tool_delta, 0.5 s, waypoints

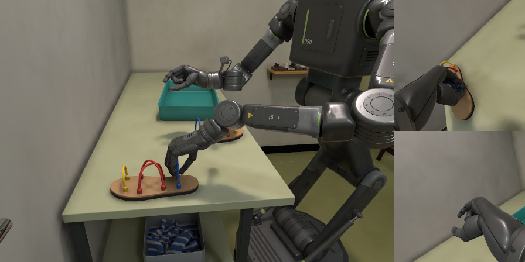R -93 234 884, -84 36 -41, -54 -47 70, 15, tips 15 25 125, 15 68 125, 6 43 74, -10 40 66, -22 39 59. L -47 414 620, -17 99 -1, 99 17 -3, 0, tips 15 -41 123, 22 -59 126, 3 -54 125, -12 -49 121, -27 -51 110. Base. Camera 454, 0 42 91, 100 -1 0

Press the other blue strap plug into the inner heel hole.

R500500503500500500500t500500500i500500500m500500500r500500500l500499499 L499499491499500500499t503483493i498514495m501505498r500500500l499500500 B500500500
